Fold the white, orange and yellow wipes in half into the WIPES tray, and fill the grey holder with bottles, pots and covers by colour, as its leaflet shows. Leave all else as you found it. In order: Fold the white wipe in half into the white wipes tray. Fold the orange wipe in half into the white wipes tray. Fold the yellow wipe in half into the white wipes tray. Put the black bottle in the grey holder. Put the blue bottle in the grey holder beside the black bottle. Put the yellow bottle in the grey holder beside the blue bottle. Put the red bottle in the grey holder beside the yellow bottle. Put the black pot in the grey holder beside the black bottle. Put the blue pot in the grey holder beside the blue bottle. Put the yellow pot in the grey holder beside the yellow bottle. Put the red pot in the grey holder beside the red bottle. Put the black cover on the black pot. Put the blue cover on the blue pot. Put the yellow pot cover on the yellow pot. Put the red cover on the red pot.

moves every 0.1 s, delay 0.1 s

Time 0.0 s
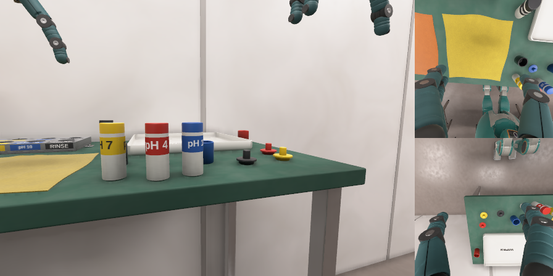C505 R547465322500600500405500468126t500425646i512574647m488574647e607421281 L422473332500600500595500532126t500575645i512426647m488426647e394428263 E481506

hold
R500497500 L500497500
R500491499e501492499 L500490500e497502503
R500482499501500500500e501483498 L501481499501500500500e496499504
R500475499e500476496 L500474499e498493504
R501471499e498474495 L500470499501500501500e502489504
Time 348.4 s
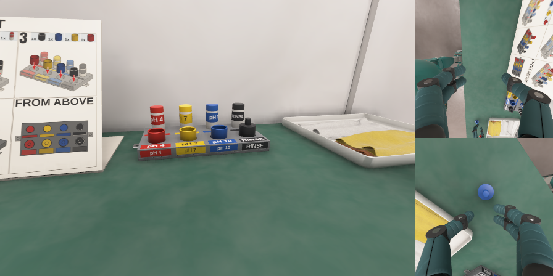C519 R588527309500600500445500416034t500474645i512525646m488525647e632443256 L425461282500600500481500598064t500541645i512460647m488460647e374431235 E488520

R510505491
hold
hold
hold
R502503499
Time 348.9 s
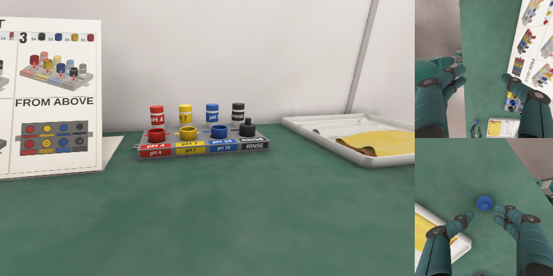C519 R591529306500600500445500416034t500474645i512525646m488525647e632440251 L425461282500600500481500598064t500541645i512460647m488460647e374431235 E488520

R504506498
R505507497
R505507497t500504500i500496500m500496500
R503507498t500502500i500498500m500498500
R501507499t500505499i500496499m500496499
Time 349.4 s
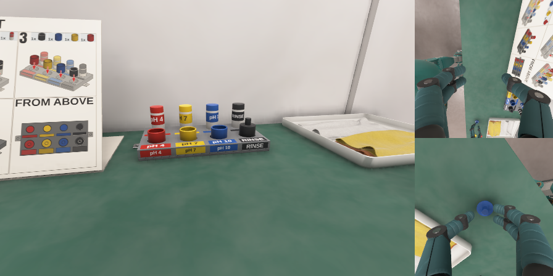C519 R593532305500600500445500416031t500475645i512523646m488523647e632440251 L425461282500600500481500598064t500541645i512460647m488460647e374431235 E488520

R500507500t500501500i500499500m500499500
R500507500t500503499i500498499m500497499
R500507500t500500501i500499501m500499501
R500507500t500502500i500499500m500499500
Rt500505499i500496499m500497499
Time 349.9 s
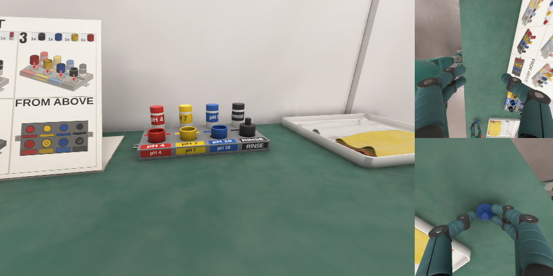C519 R593536305500600500445500416026t500478645i512521646m488521646e632441252 L425461282500600500481500598064t500541645i512460647m488460647e374431235 E488520

Rt500500501i500500501m500501500
Rt500498501i500501501m500501501
hold
Rt500504500i500496500m500497500
Rt500505500i500494500m500495500
Rt500505500m500495500
Rt500505500i500494500m500495500
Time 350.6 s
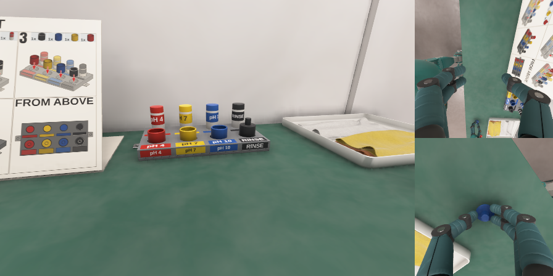C519 R593536305500600500445500416019t500482646i512518647m488519647e633442253 L425461282500600500481500598064t500541645i512460647m488460647e374431235 E488520

Rt500505500i500494500m500495500
Rt500505500i500494500m500495500
Rt500505500i500494500m500495500
Rt500501500i500494500m500499500
Rt500502499i500499499m500497499
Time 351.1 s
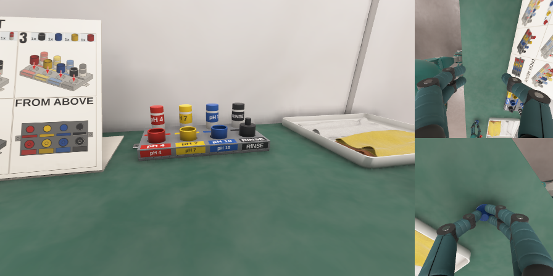C519 R593536305500600500445500416006t500488646i512509647m488513647e633442253 L425461282500600500481500598064t500541645i512460647m488460647e374431235 E488520

Rt500505497i500498498m500495497
Rt500509496i500496497m500492497
Rt500509496m500492497
Rm500491497
hold
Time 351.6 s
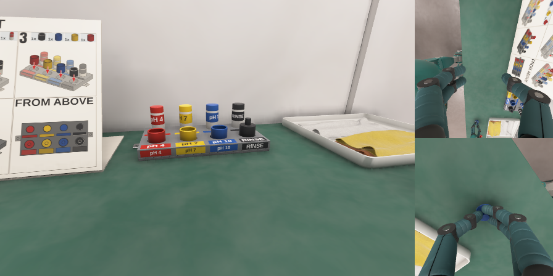C519 R593536305500600500445500417001t500490645i512504644m488513647e633442253 L425461282500600500481500598064t500541645i512460647m488460647e374431235 E488520

Rt500506498
hold
hold
R499492500
R499483501
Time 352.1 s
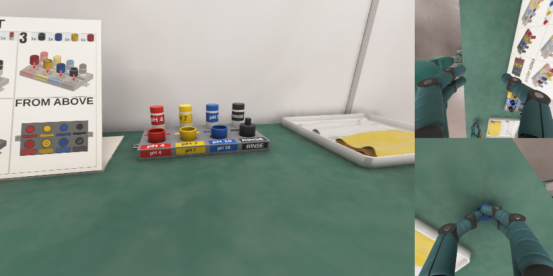C519 R593536305500600500445500416001t500490645i512503644m488513647e633442253 L425461282500600500481500598064t500541645i512460647m488460647e374431235 E488520

R498477502
R495476503
R490474506
R486473510
R480475513
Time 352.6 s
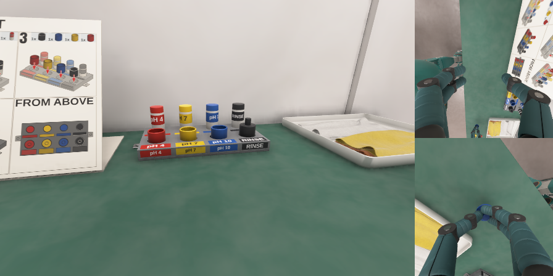C519 R591525306500600501445500416001t500490645i512503644m488513647e632439250 L425461282500600500481500598064t500541645i512460647m488460647e374431235 E488520

R476480515
R475489517
R474497517
R472500518
R469500519i500499500m500489496e487517535
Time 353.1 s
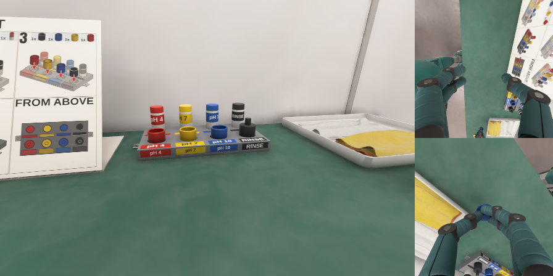C519 R579516314500600500445500416000t500491645i512503644m488513647e631446262 L425461282500600500481500598064t500541645i512460647m488460647e374431235 E488520

R467500521
R466500522
R465501522
R463501523
R462500524
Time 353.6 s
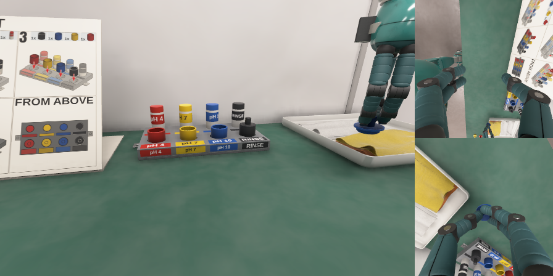C519 R561516326500600500445500416000t500490645i512502644m488513647e622455282 L425461282500600500481500598064t500541645i512460647m488460647e374431235 E488520

R461500524
R462500524
R462500523
R463500523
R464500523
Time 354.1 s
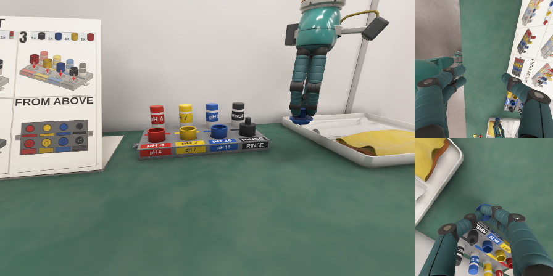C519 R541516339500600500445500416000t500490645i512502644m488513647e604463299 L425461282500600500481500598064t500541645i512460647m488460647e374431236 E488520

R465500522
R466500521
R468500520
R470501519
R470502518
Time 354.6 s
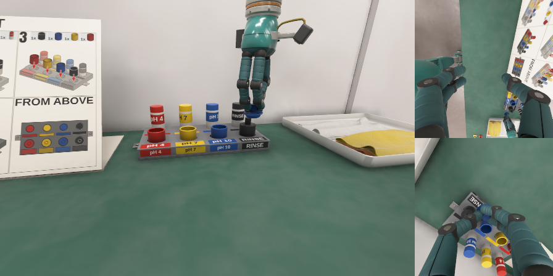C519 R523516351500600499445499416000t500490645i512502644m488513647e584465309 L425461282500600500481500598064t500541645i512460647m488460647e374431236 E488520

R472504518
R476506516
R481509512
R487513507
R494516504
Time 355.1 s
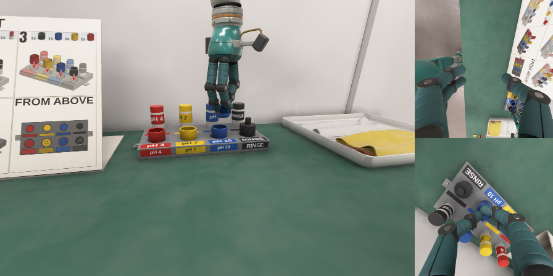C519 R509519360500600499445499416000t500490645i512502644m488513647e567466313 L425461282500600500481500598064t500541645i512460647m488460647e374431235 E488520

R498511502
hold
hold
hold
R501501499
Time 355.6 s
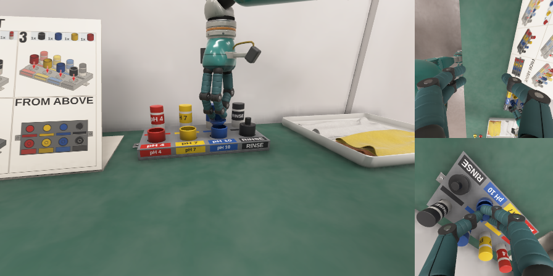C519 R507523361500600500445500416000t500490645i512502644m488513647e565469313 L425461282500600500481500598064t500541645i512460647m488460647e374431236 E488520

R502502499499500502500
R503502500498500502500
R502502500498500502500
R502502500498500502500
R502502500498500502500
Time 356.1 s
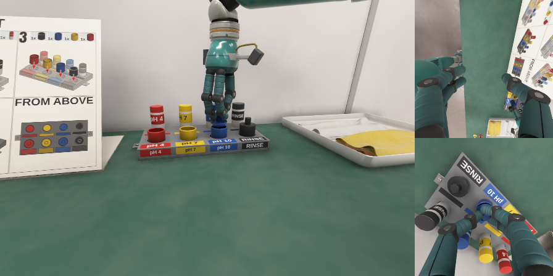C519 R508524360497600498445496416000t500490645i512502644m488513647e566469313 L425461282500600500481500598064t500541645i512460647m488460647e374431235 E488520

R501502500499500502500
R500502500
R500502500
R500503500
R500503500
